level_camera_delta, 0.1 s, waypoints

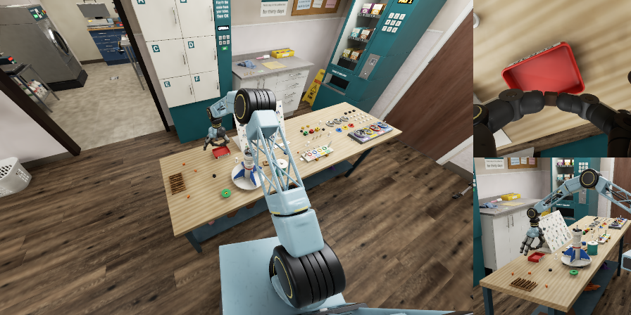R -131 791 846, 0 100 0, -100 0 0, 12, tips 0 -20 158, 30 100 173, 0 15 160, -30 100 174. Base. Camera 877, 0 74 68, 100 0 0

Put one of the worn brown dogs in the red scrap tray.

R513518505500491499488t500502499i500500500m500496498r500501499 B500500500
